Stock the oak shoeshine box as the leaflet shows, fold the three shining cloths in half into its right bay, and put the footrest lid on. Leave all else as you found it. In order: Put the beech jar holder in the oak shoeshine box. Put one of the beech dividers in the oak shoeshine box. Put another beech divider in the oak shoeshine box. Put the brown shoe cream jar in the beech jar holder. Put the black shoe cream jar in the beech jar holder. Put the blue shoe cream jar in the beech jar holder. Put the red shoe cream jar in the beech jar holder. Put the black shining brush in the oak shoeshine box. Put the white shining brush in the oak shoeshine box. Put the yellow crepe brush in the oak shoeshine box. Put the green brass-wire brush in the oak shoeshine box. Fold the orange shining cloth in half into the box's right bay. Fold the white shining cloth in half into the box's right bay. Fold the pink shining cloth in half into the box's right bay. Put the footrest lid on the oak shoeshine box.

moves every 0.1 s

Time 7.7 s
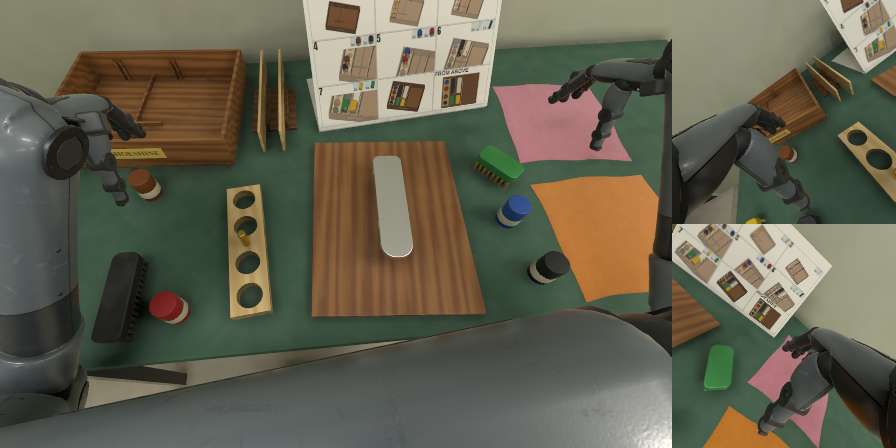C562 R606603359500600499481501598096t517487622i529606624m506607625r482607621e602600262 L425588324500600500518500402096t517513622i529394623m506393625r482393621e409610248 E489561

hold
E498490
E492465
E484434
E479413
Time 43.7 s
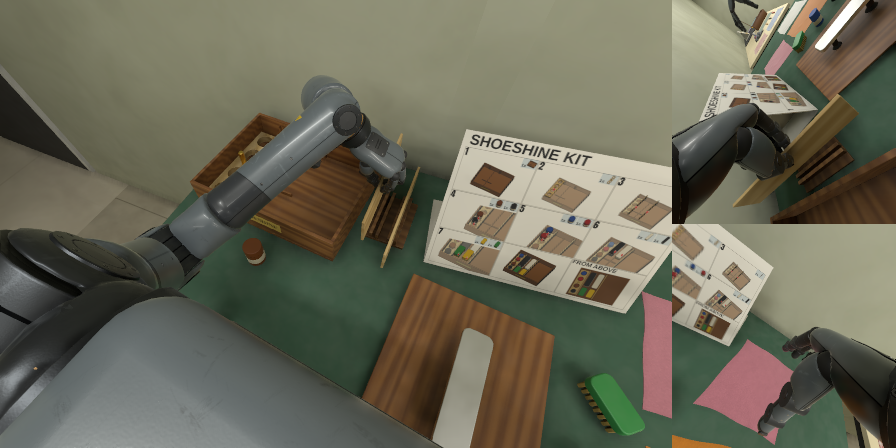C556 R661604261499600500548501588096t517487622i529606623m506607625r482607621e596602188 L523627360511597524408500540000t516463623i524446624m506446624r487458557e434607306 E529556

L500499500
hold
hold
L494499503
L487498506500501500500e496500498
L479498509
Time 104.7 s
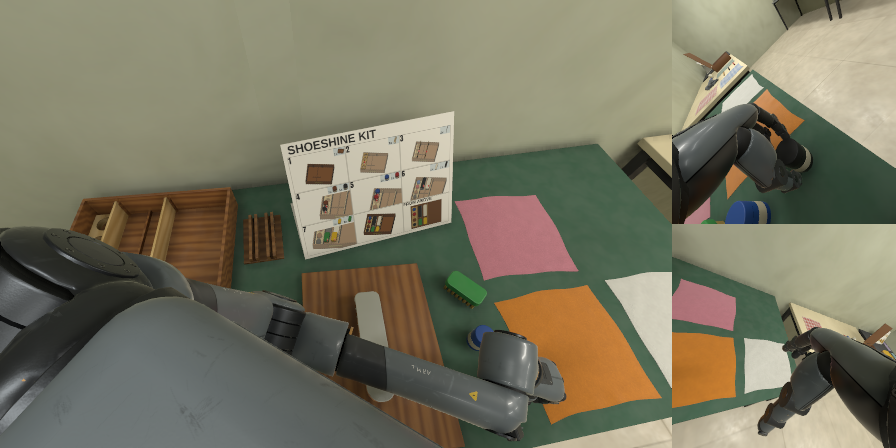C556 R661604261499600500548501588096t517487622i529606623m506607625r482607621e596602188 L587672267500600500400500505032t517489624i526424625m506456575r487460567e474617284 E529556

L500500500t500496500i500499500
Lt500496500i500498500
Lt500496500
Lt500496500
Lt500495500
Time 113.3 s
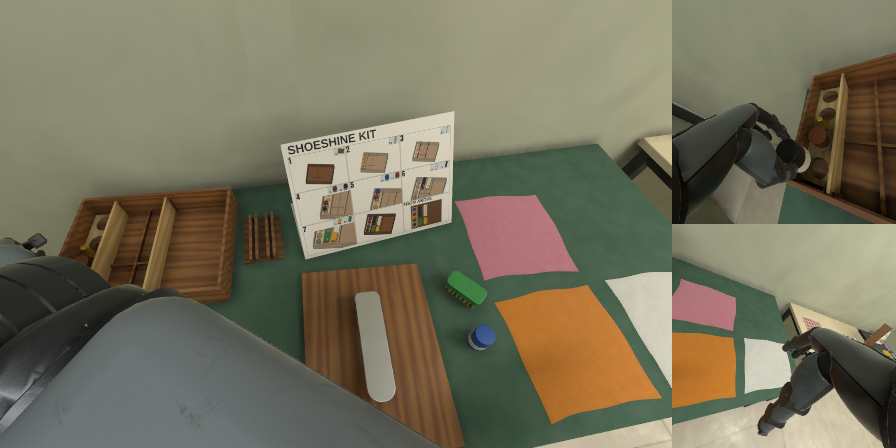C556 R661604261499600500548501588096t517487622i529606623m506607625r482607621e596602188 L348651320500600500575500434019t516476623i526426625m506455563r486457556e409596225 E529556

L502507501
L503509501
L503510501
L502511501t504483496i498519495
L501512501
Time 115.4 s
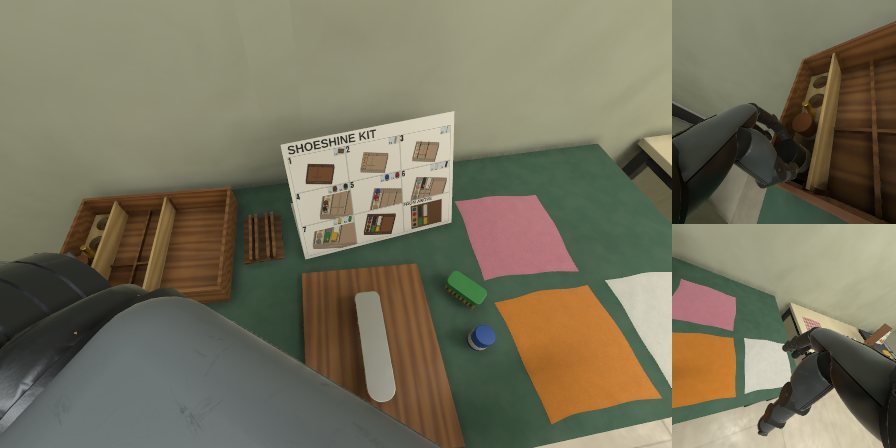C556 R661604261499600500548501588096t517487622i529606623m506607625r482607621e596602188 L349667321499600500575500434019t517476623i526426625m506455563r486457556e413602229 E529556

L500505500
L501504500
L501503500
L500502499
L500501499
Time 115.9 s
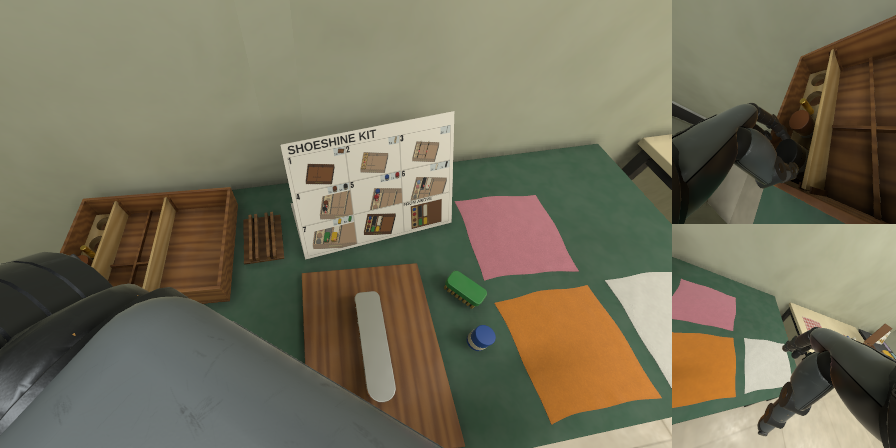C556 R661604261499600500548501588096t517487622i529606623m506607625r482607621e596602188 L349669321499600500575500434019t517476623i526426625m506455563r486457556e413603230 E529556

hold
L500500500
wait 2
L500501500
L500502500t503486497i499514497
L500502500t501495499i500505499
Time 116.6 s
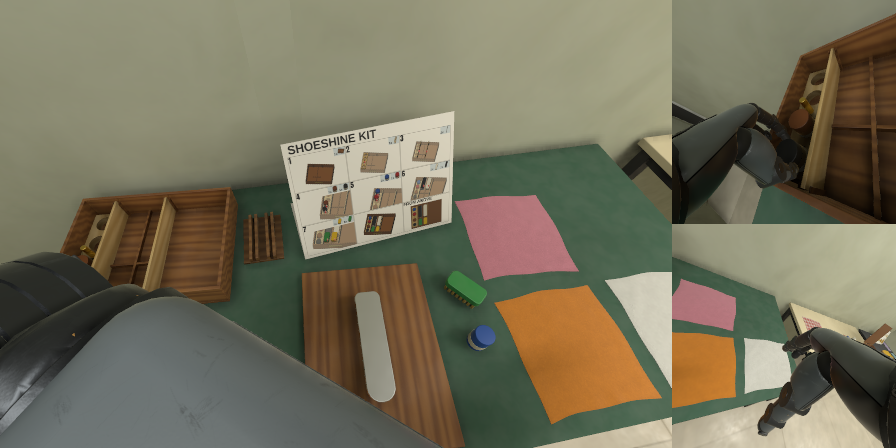C556 R661604261499600500548501588096t517487622i529606623m506607625r482607621e596602188 L349670321499600500575500434019t517476623i526426625m506455563r486457556e413603230 E529556

Lt500501500i500499500
Lt500501500i500499500
Lt500502500i500499500
Lt500502500i500498500
Lt500503500i500497500
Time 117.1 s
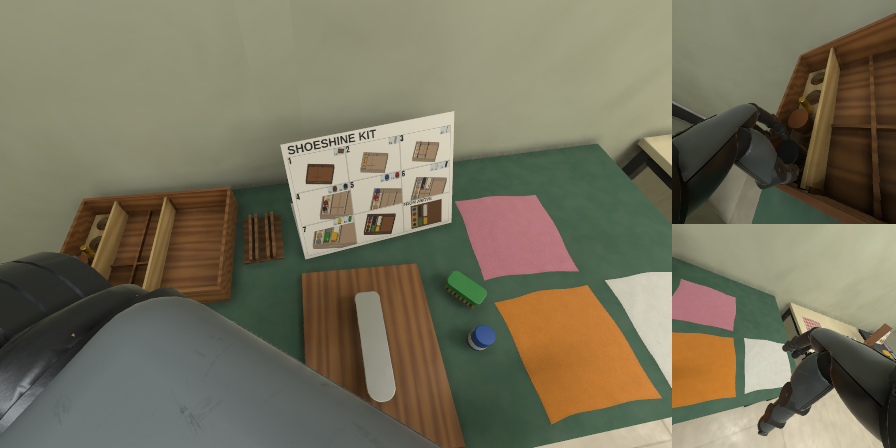C556 R661604261499600500548501588096t517487622i529606623m506607625r482607621e596602188 L349670321499600500575500434023t517479624i526423625m506455563r486457556e413603230 E529556

hold
Lt500504500i500499500m500501503r500501503
Li500502500m500500506r500502506
Lt500503500m500500506
Lt500503500m500500504
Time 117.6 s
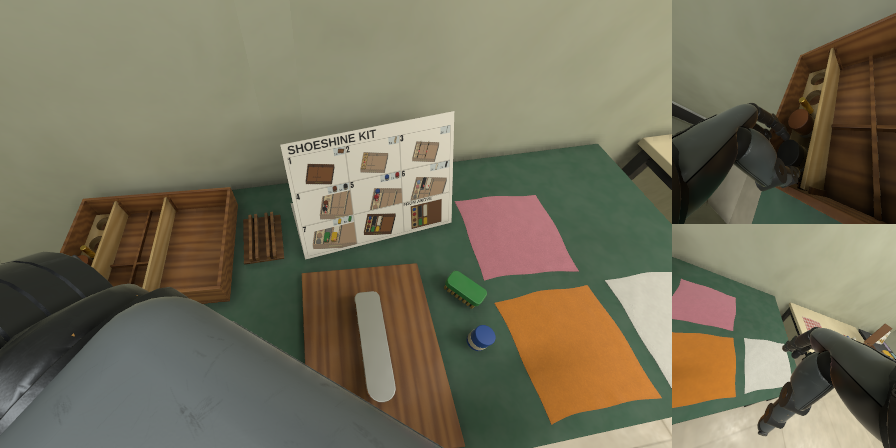C556 R661604261499600500548501588096t517487622i529606623m506607625r482607621e596602188 L349670321499600500575500434026t517482623i526423625m506455569r487459562e413603230 E529556

Lm500501502
L500499499t500503500
L500491499
L501481500t499505500i500498500r500500501e495491493
L503472502500503500500t500509500i501492500m500500502r500501503
L507466504500506500500t500511500i501489500m500500503r500501503
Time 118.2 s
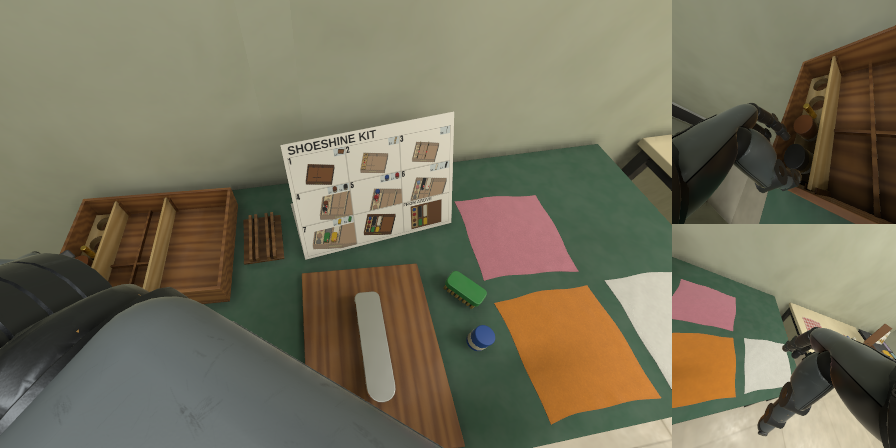C556 R661604261499600500548501588096t517487622i529606623m506607625r482607621e596602188 L349663321499600500574500433032t517488624i526421625m506456571r487459563e411600227 E529556

L517465511500511499500i501491500m500500503r500501503
L527468517500515499500m500500502r500500502
L532478519500517499500
L532489517500517500500m500500501
L532496515500517500500
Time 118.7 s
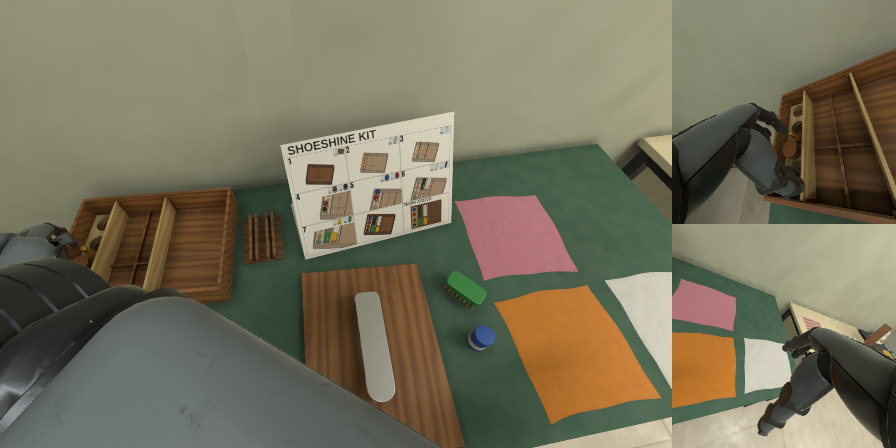C556 R661604261499600500548501588096t517487622i529606623m506607625r482607621e596602188 L363650329500600500554500416045t517496623i527412625m506456574r487460566e406593224 E529556

L532497514500517500500
L533497513500517499500e498500502
L533497514500517499500e500504505
L534498514500517500500e496501505
L535498514500517500500e491496506
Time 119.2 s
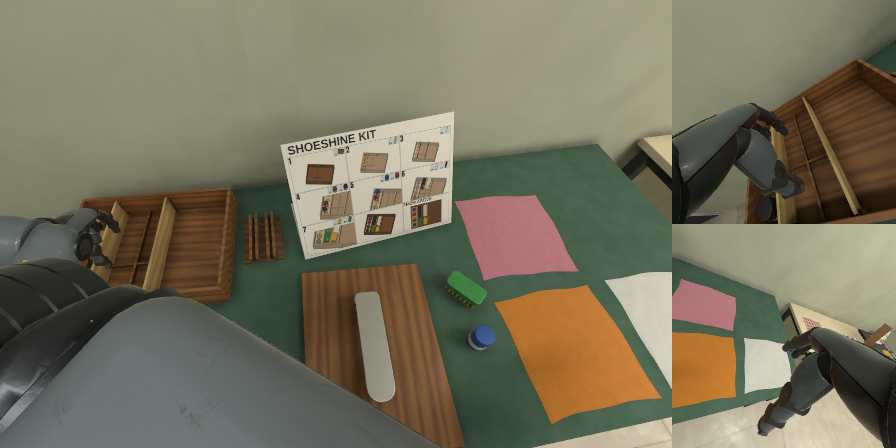C556 R661604261499600500548501588096t517487622i529606623m506607625r482607621e596602188 L380648336500600500525500403045t517496623i527412625m506456575r487460566e404592225 E529556

L536499513500517499500e490495507
L536498513500517499500e490495509
L537499513500517500500
L538499513500517500500
L539500512500517500500
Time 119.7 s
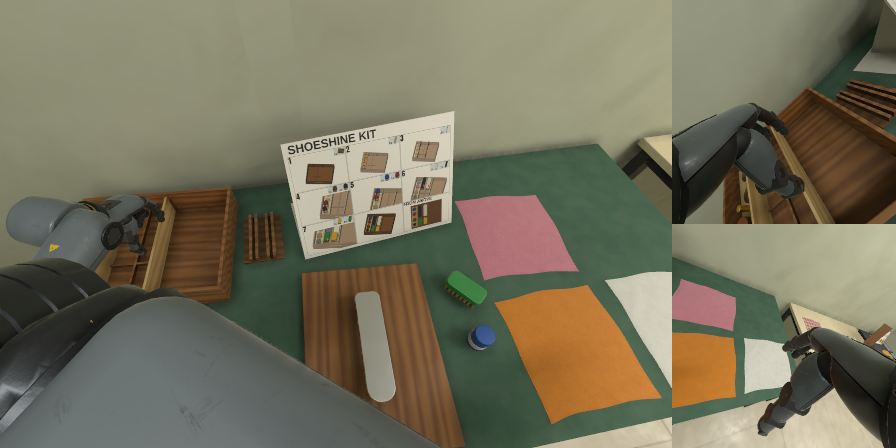C556 R661604261499600500548501588096t517487622i529606623m506607625r482607621e596602188 L400647343500600500494500400045t517496623i527412625m506456575r487460566e399590230 E529556

L541501510500517499500
L543500508500517499500
L544500505499517500500
L547501502500517500500
L549501500500517499500
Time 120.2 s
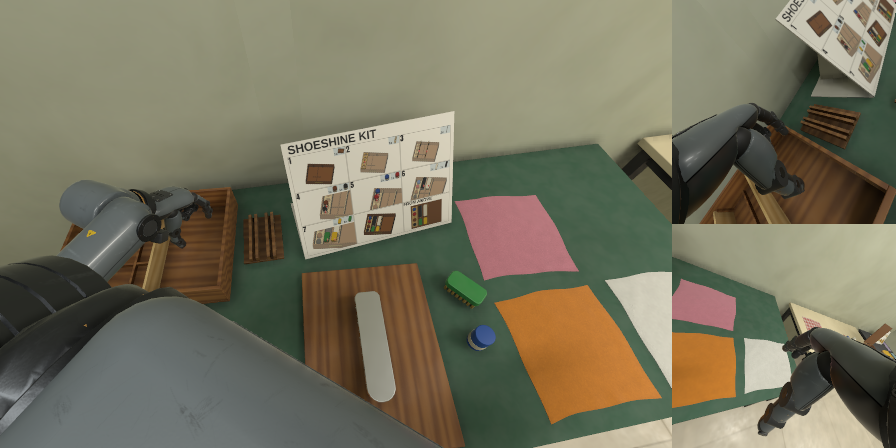C556 R661604261499600500548501588096t517487622i529606623m506607625r482607621e596602188 L424647347500600500462500407045t517496623i527412625m506456575r487460566e395590238 E529556

L550501497500517500500
L552501495500517500500
L553501493500517499500
L552501493500516499500
L552501492500517500500
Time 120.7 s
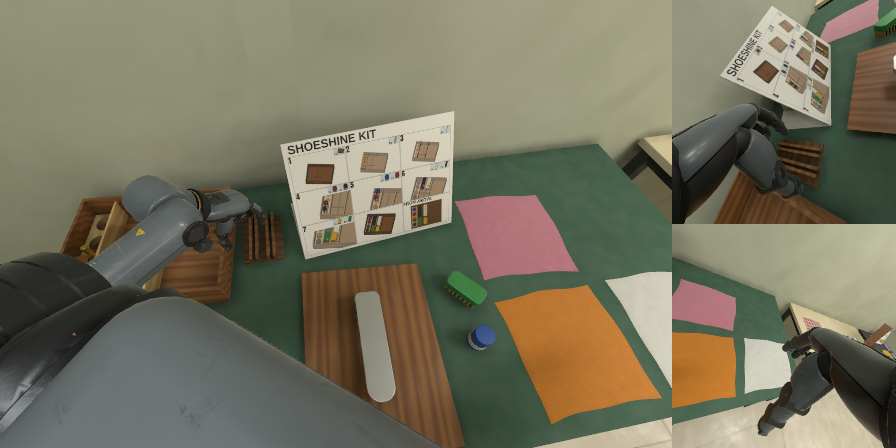C556 R661604261499600500548501588096t517487622i529606623m506607625r482607621e596602188 L452648344500600500436500424045t517496623i527412625m506456575r487460566e394592247 E529556

L551502491499517500500e504511524
L551502491499516499500
L550501491500514499500
L549501490500512500500
L549501489500510499500
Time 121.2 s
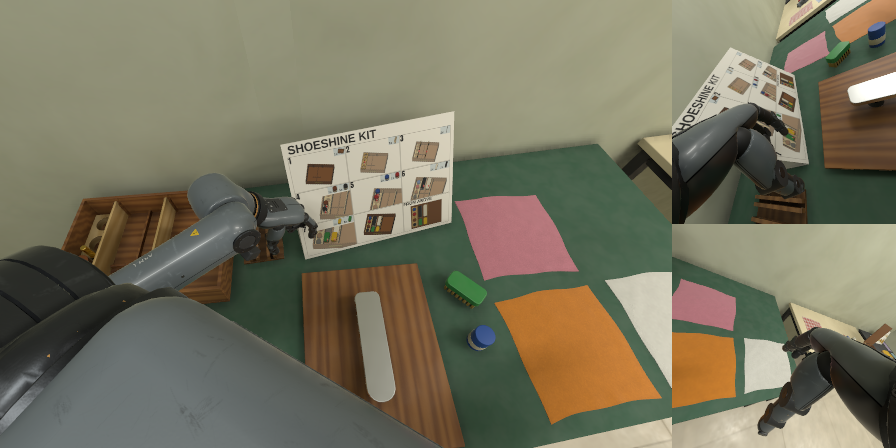C556 R661604261499600500548501588096t517487622i529606623m506607625r482607621e596602188 L479648339499600500417500444045t517496623i527412625m506456575r487460566e398599261 E529556

L548501488500509499500
L549501486500509499500
L549502485499509500500
L549502484499509500500e527518518
L548501483500509499500e529518515
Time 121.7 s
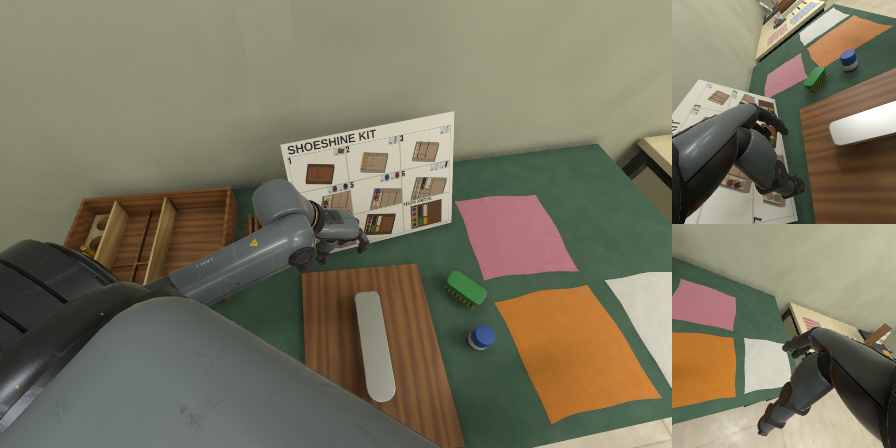C556 R661604261499600500548501588096t517487622i529606623m506607625r482607621e596602188 L505649331499600499409499459045t517496623i527412625m506456575r487460566e409608272 E529556

L549502481500509499500
L548502481500509499500
L547502481500509499500e528509522
L547503480500509500500
L546503480500509500500
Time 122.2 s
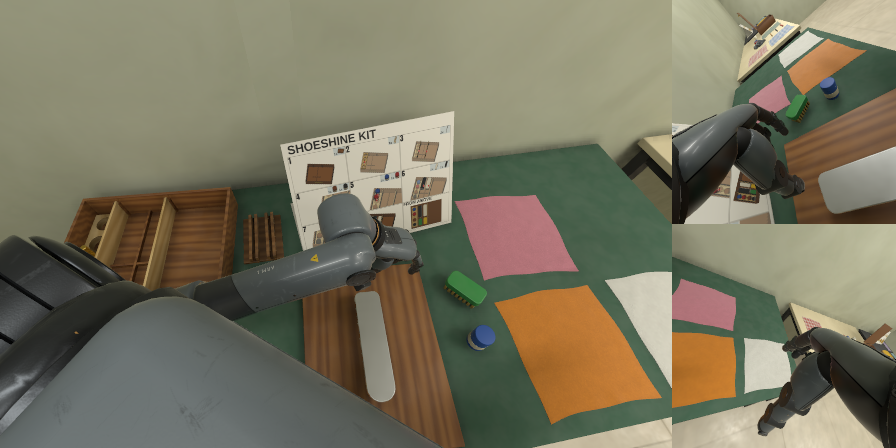C556 R661604261499600500548501588096t517487622i529606623m506607625r482607621e596602188 L531650320499600500403499476045t517496623i527412625m506456575r487460566e426615283 E529556

L545503479500507499500
L544505479500504499500
L544507477499503499500
L544509476499503499500
L544511476500503500500
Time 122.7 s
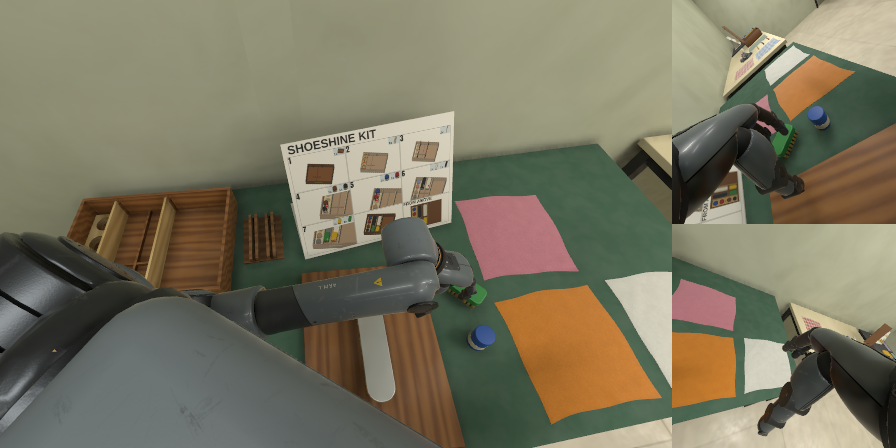C556 R661604261499600500548501588096t517487622i529606623m506607625r482607621e596602188 L555654308500600499401500485045t517496623i527412625m506456575r487460566e445619286 E529556

L543511475500502500500e535500503
L540510476500502499500e529495512
L534510479500502499500e524492519
L526509484500502499500e519492519
L518506488e514493515
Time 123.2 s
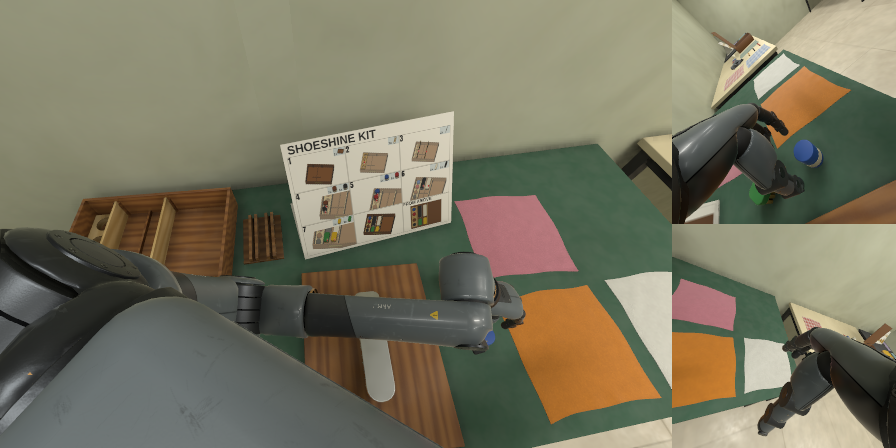C556 R661604261499600500548501588096t517487622i529606623m506607625r482607621e596602188 L575659297499600500401499489045t517496623i527412625m506456575r487460566e461617292 E529556

L510503493e507495508
hold
hold
hold
L499502501t500498500i500502500
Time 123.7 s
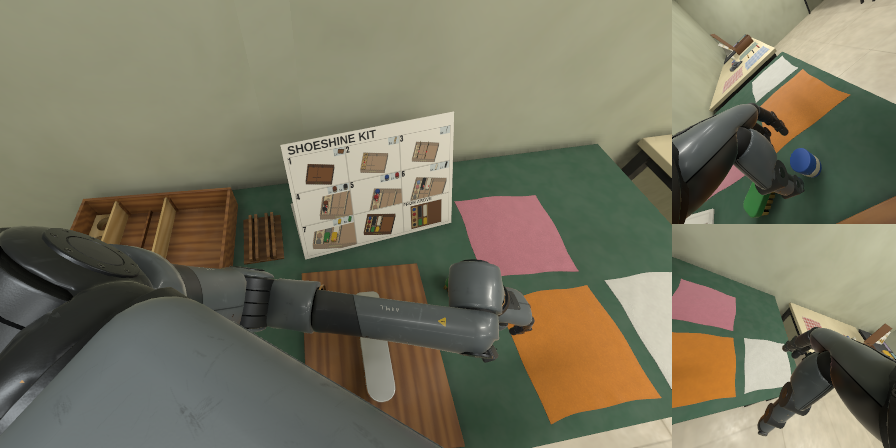C556 R661604261499600500548501588096t517487622i529606623m506607625r482607621e596602188 L577660295500600500401500489045t517496623i527412625m506456575r487460566e463616294 E529556

L499504501t500496500i500504500
L499507501500501500500t500498500i500501500
L500509501t500495500i500505500
L500510501t499500500i500499500
L499511500t500501500
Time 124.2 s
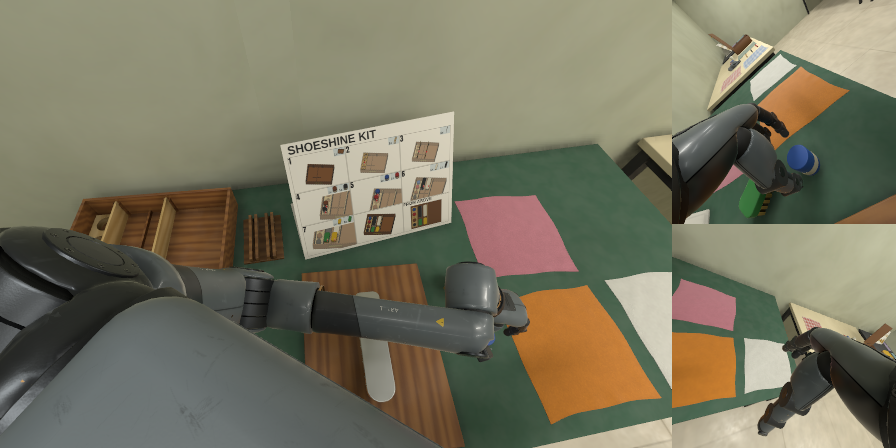C556 R661604261499600500548501588096t517487622i529606623m506607625r482607621e596602188 L577664295500600500400500490039t517492623i527416625m506456575r487460566e463616294 E529556

L499511500t500502500
L499512500
L500511500
L500510500
L500507500
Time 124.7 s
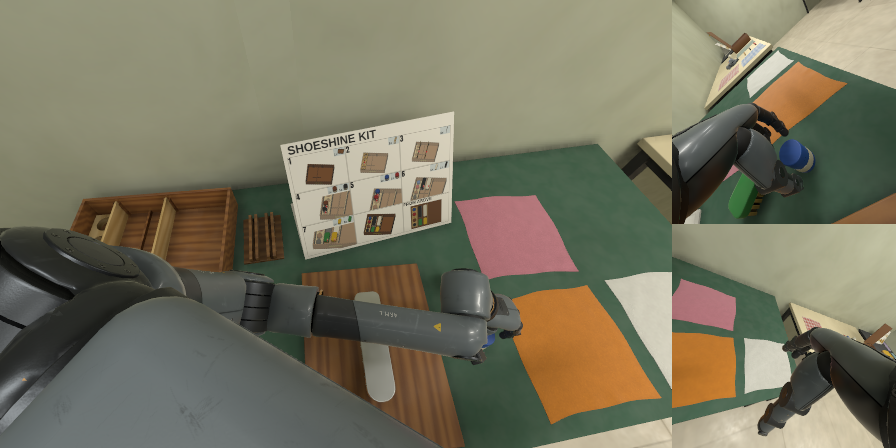C556 R661604261499600500548501588096t517487622i529606623m506607625r482607621e596602188 L577670295500600500400500490042t517494623i527414625m506456575r487460566e463616293 E529556

L500505500
hold
hold
hold
Lt500496500i499505500
hold
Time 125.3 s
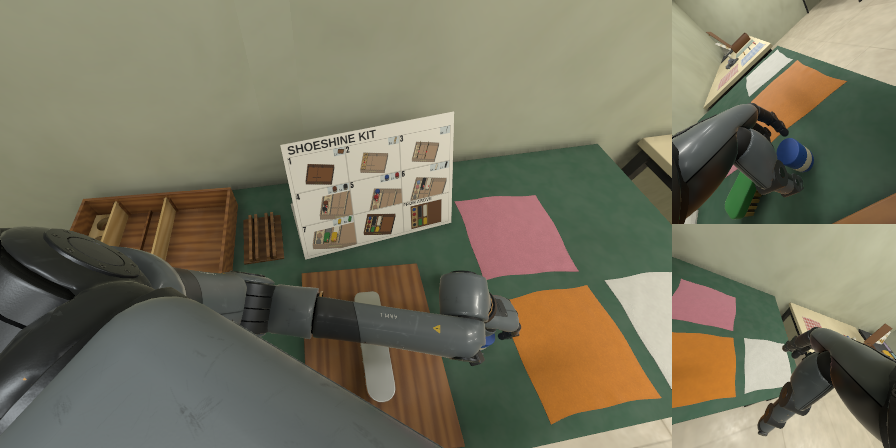C556 R661604261499600500548501588096t517487622i529606623m506607625r482607621e596602188 L577671295500600500400500490041t517493623i527415625m506456575r487460566e463616292 E529556

Lt500496500i500505500
Lt500497500i500505500
Lt500497500i500505500
Lt500497500i500505500
Lt500497500i500505500
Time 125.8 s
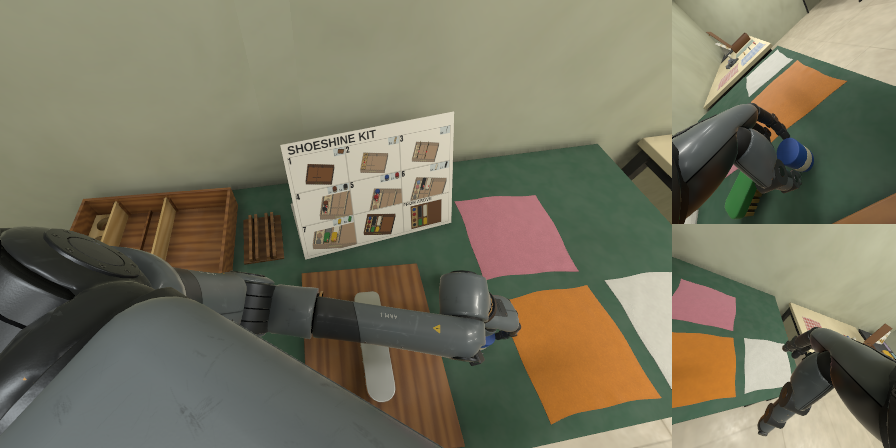C556 R661604261499600500548501588096t517487622i529606623m506607625r482607621e596602188 L577671295500600500400500490032t517488624i526423625m506456575r487460566e463616292 E529556

Lt500497500i500501500
Lt500496500i500499500
Lt500496500
Lt500496500
Lt500496500
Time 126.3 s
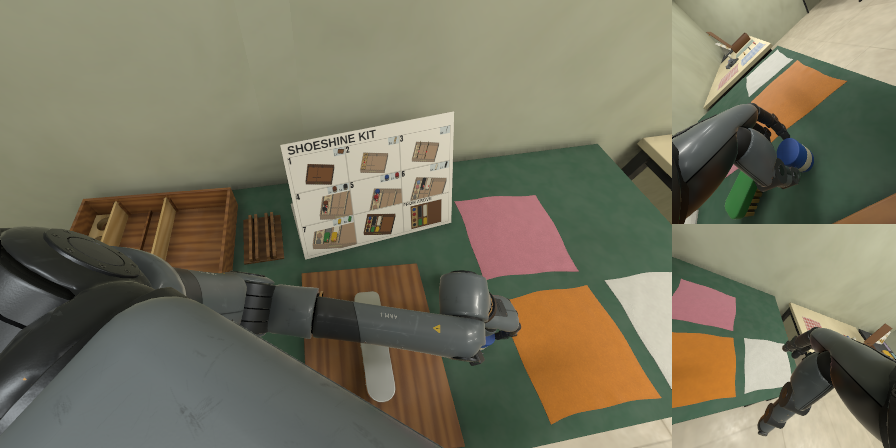C556 R661604261499600500548501588096t517487622i529606623m506607625r482607621e596602188 L577671295500600500400500490027t517483624i526423625m506456575r487460566e463616292 E529556

Lt500496500
Lt500496500
Lt500496500
Lt500496500
hold
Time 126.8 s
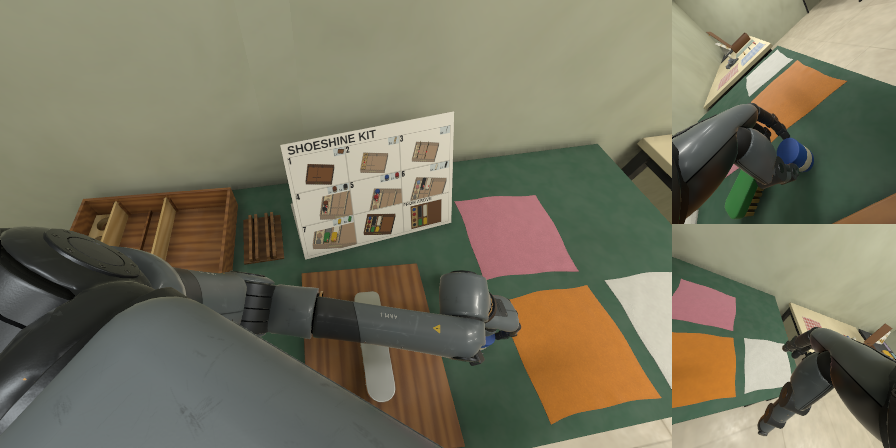C556 R661604261499600500548501588096t517487622i529606623m506607625r482607621e596602188 L577671295500600500400500490021t517477624i526422625m506456575r487460566e463616292 E529556

Lt500501500i500501500
Lt500495499i499508499m500500499r500500499
Lt501488497i499514497m500500497r500500497
Lt501482495i498518496
Lm500500497r500500497
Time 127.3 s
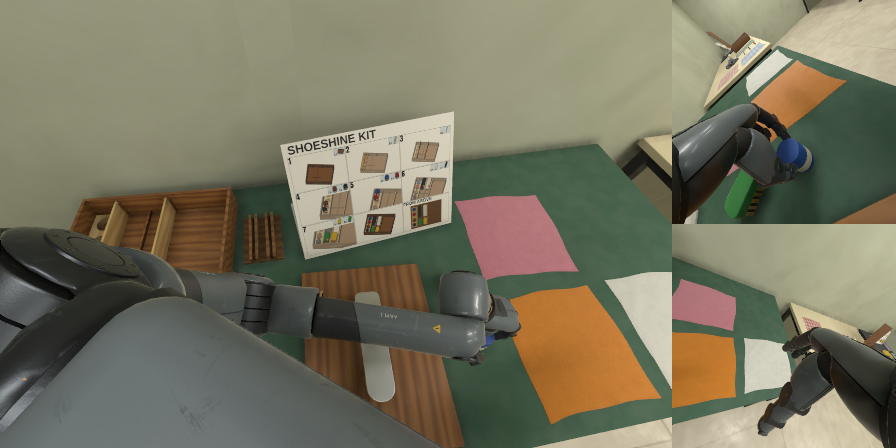C556 R661604261499600500548501588096t517487622i529606623m506607625r482607621e596602188 L577672295500600500400500490018t515476623i526425625m506456572r487460564e463616292 E529556

Lt503482495i499517496m500500497r500500497
Lt504483496m500500497
Lm500500497r500500497
Lm500500497
Lm500500497r500499497
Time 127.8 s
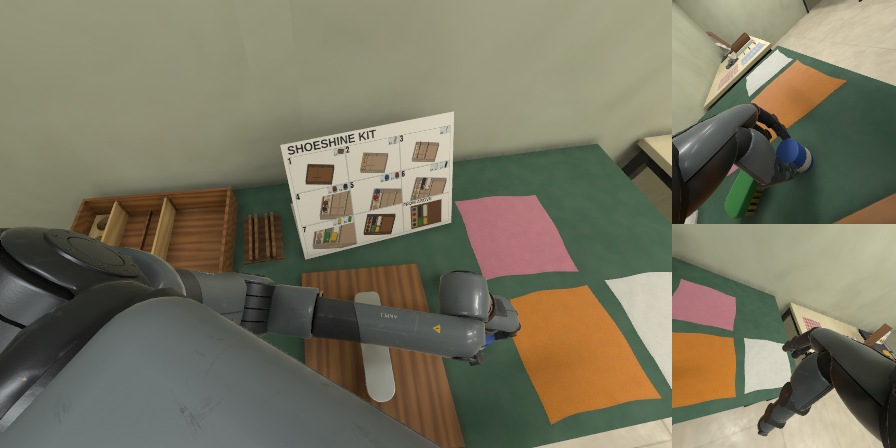C556 R661604261499600500548501588096t517487622i529606623m506607625r482607621e596602188 L577672295500600500400500490018t515475623i526425625m506456567r487460560e463616292 E529556

L499495500
L499486500t505483496m500500497r500499498
L497476501
L496468502
L488463506m500499499r500499499
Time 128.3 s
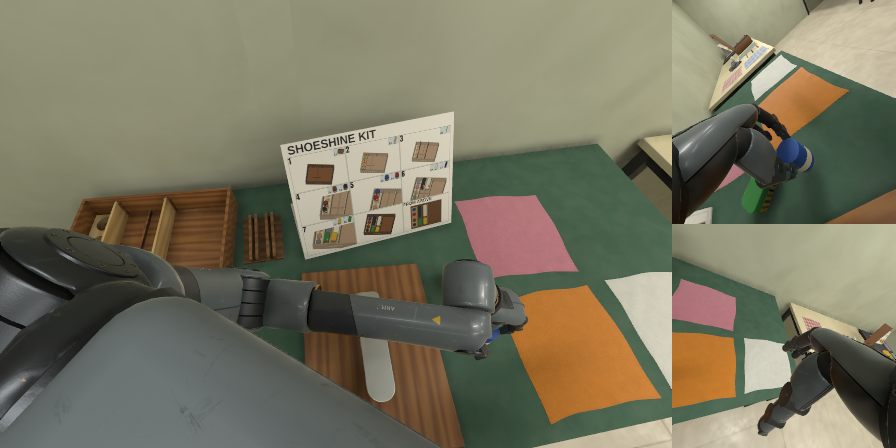C556 R661604261499600500548501588096t517487622i529606623m506607625r482607621e596602188 L575660296500600500400500490018t516476623i526425625m506456564r487458557e462616294 E529556

L477461513
L467467519500500500500
L462477522500499500500
L460487524500498500500
L459493526500496500500
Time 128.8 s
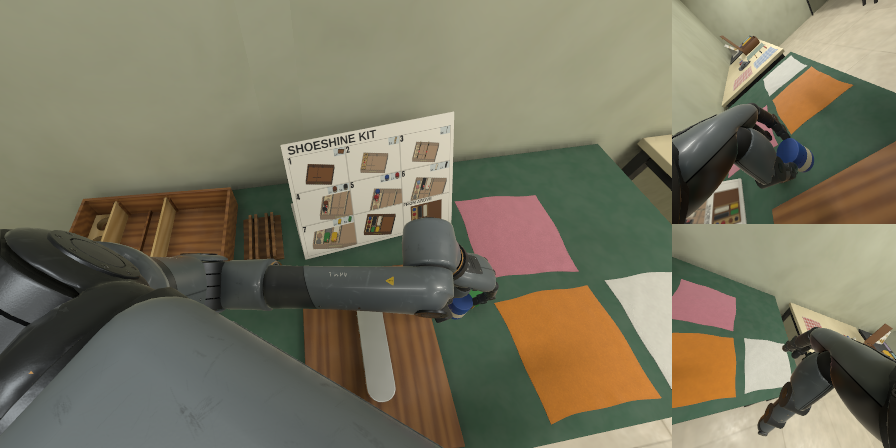C556 R661604261499600500548501588096t517487622i529606623m506607625r482607621e596602188 L557647307501600500401501488019t516476623i526425625m506455563r486457557e446614299 E529556

L458496527500495501500
L457497528500495501500
L456497528500495500500
L455498527500496500500
L454499525500495501500
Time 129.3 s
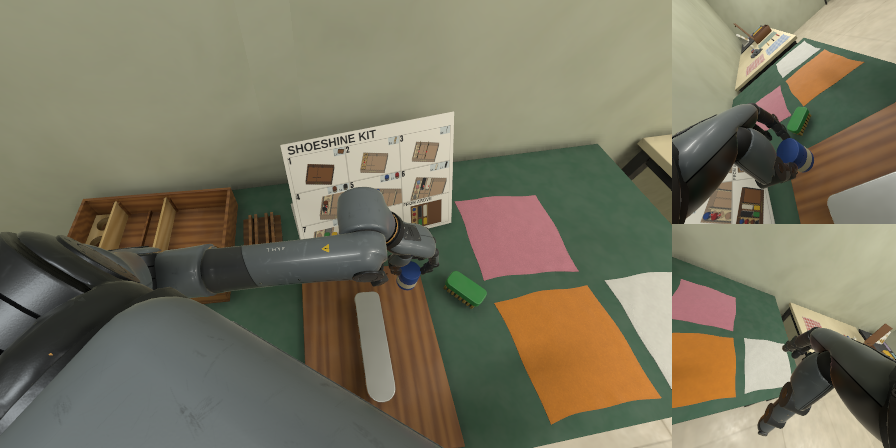C556 R661604261499600500548501588096t517487622i529606623m506607625r482607621e596602188 L534646322501600500402501479019t516476623i526425625m506455563r486457557e424608298 E529556

L455499522500493501500
L455500519500492500500
L454500517500491500500
L453500515500490501500
L452499514500490501500
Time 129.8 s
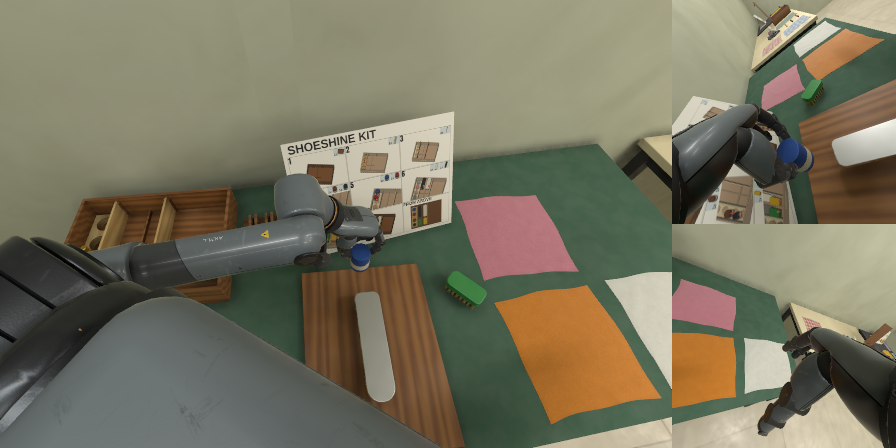C556 R661604261499600500548501588096t517487622i529606623m506607625r482607621e596602188 L509646332501600500407501463019t516476623i526425625m506455563r486457557e404598291 E529556

L451500513500490500500
L451500513500491500500
L451500512500491501500
L452499512500490501500
L451500511500490501500
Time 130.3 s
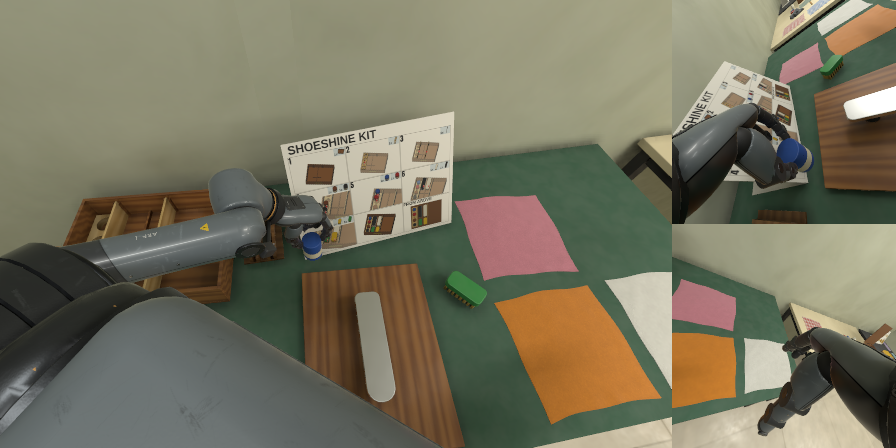C556 R661604261499600500548501588096t517487622i529606623m506607625r482607621e596602188 L482646339501600500416501446019t516476623i526425625m506455563r486457557e389583279 E529556

L451500511500491501500
L452500511500489501500
L452500511501486500500
L451500511501484500500
L450499510500483501500
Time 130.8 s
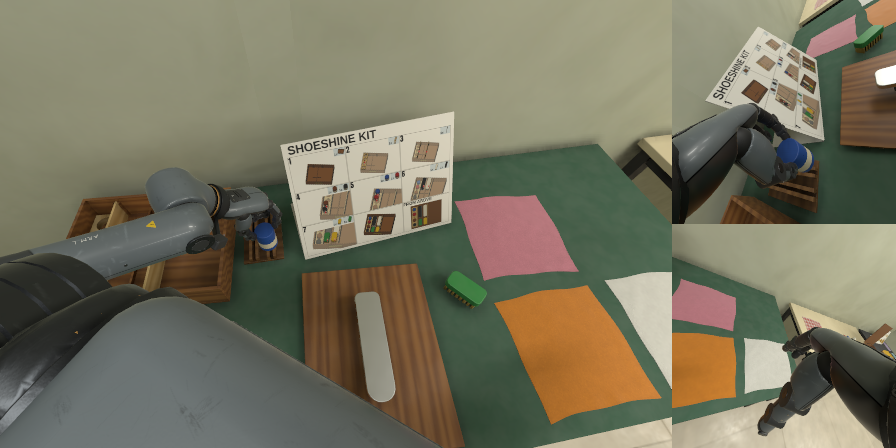C556 R661604261499600500548501588096t517487622i529606623m506607625r482607621e596602188 L456646345501600500431501427019t516476623i526425625m506455563r486457557e382573264 E529556

L450499510500483501500
L450500509500483501500
L450500509500483500500e499493479
L451499509500483500500e500495482
L451499509500483501500
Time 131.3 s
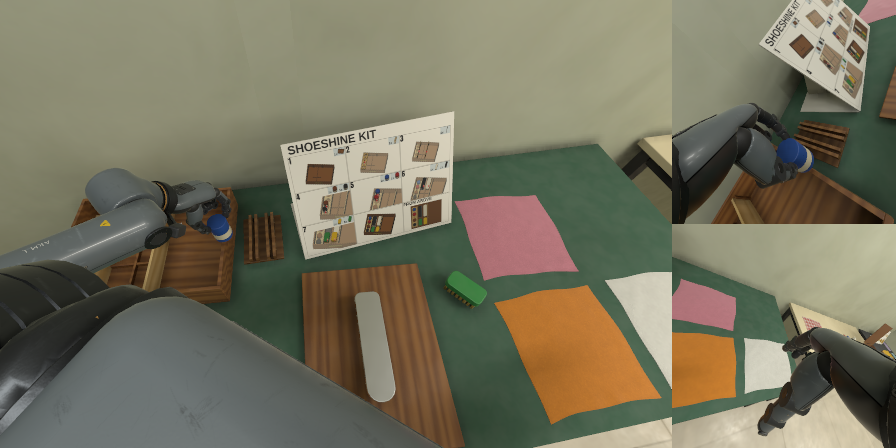C556 R661604261499600500548501588096t517487622i529606623m506607625r482607621e596602188 L429646350501600500457501410019t517476623i526425625m506455563r486457557e381569252 E529556

L452499509500483501500
L454499508500483500500
L455499508500484500500
L457499509500484501500
L460499509500483501500
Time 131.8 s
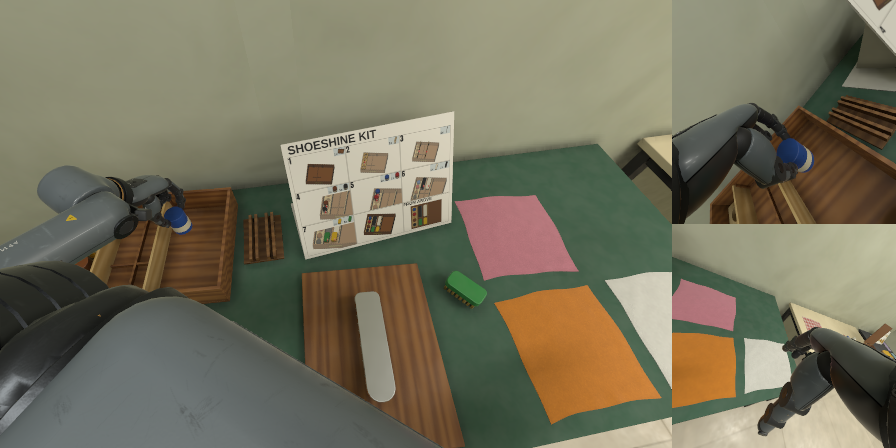C556 R661604261499600500548501588096t517487622i529606623m506607625r482607621e596602188 L405646354501600500487500401019t517476623i526425625m506455563r486457557e383571246 E529556

L462499509501483500500
L464500508501483500500
L465500508500483501500
L467500508500483501500
L469499508500483500500
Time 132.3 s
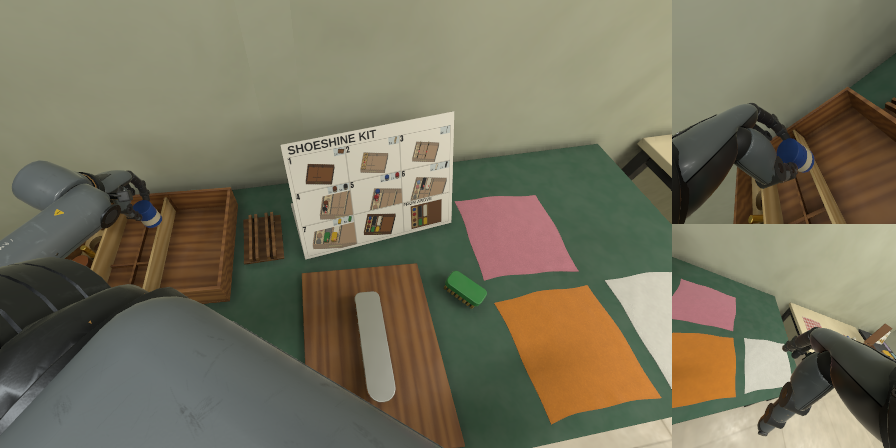C556 R661604261499600500548501588096t517487622i529606623m506607625r482607621e596602188 L386646359501600500519500402019t517476623i526425625m506455563r486457557e386578246 E529556

L469500508500483500500
L468500508500484501500
L468500508501484501500
L468500508501483501500e503509512
L467501508500483500500
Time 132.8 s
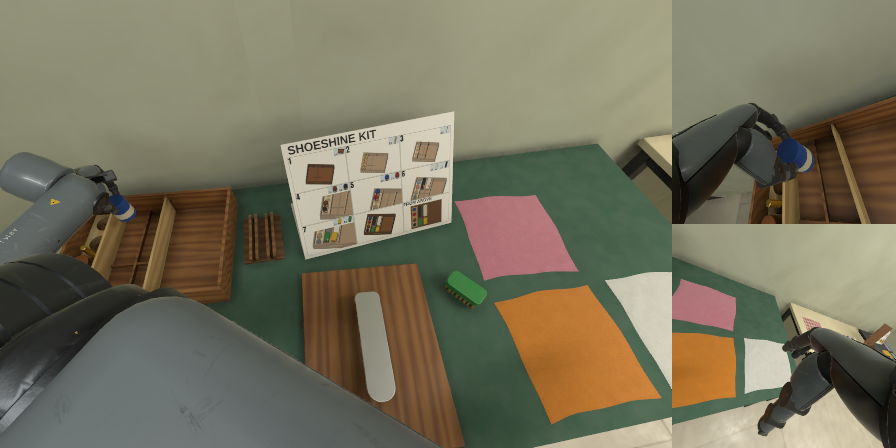C556 R661604261499600500548501588096t517487622i529606623m506607625r482607621e596602188 L368647363500600500548500412019t517476623i526425625m506455563r486457557e388584251 E529556

L465501508500483500500
L463502509500483501500
L462504508500484501500
L463506508500486500500
L468507507501488500500
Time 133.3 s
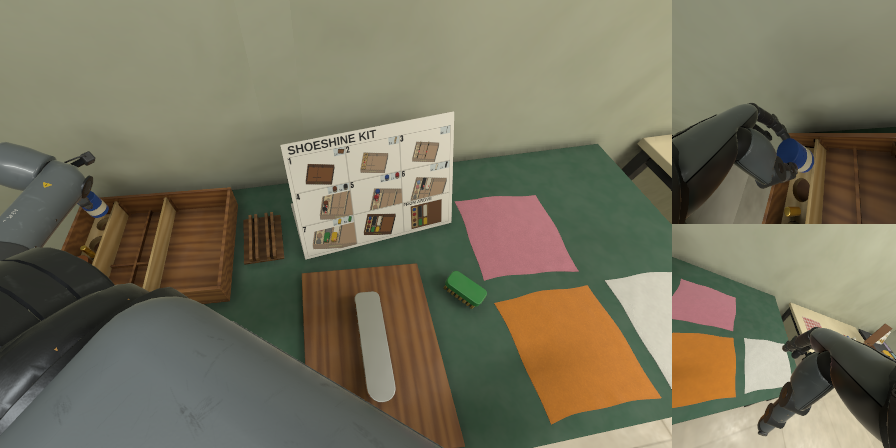C556 R661604261499600500548501588096t517487622i529606623m506607625r482607621e596602188 L349649368501600500571499430018t517476623i526425625m506455563r486457557e389588262 E529556

L475505505501491501500
L484503503500494501500
hold
hold
hold
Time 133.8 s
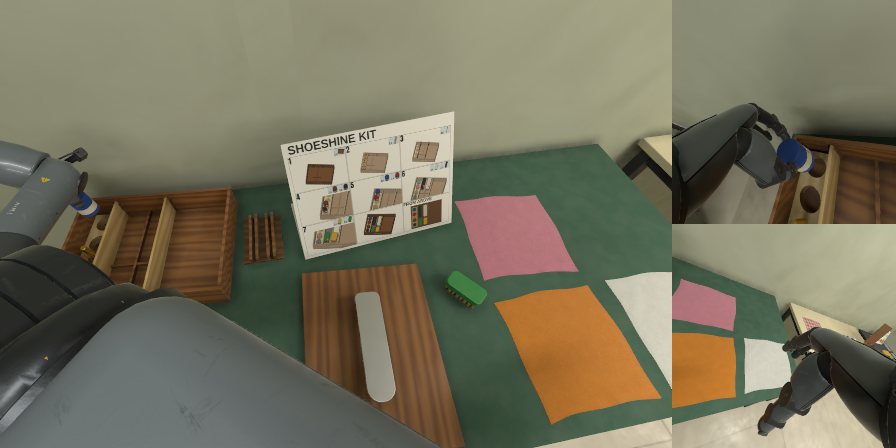C556 R661604261499600500548501588096t517487622i529606623m506607625r482607621e596602188 L343651369500600500576500435018t517476623i526425625m506455563r486457557e390589267 E529556

L500500499
hold
hold
L500500499
hold
hold
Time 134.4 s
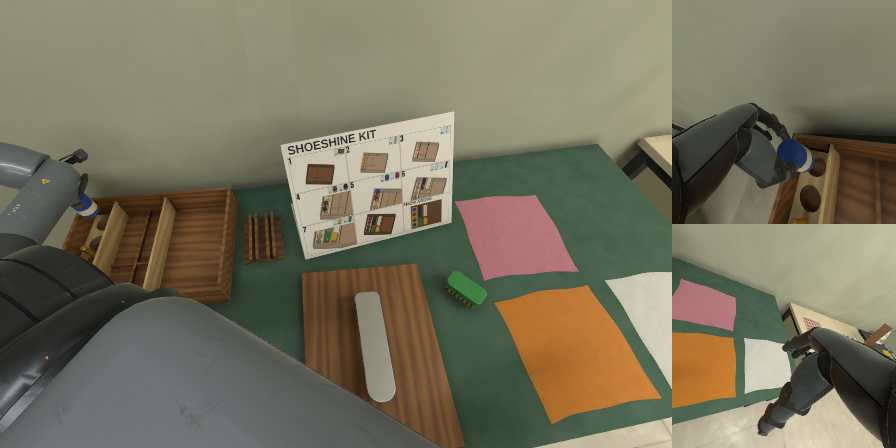C556 R661604261499600500548501588096t517487622i529606623m506607625r482607621e596602188 L343651369500600500576500435018t517476623i526425625m506455563r486457557e390589267 E529556

hold
L500501500
L500504501
L500507501
L499508501
L499509501
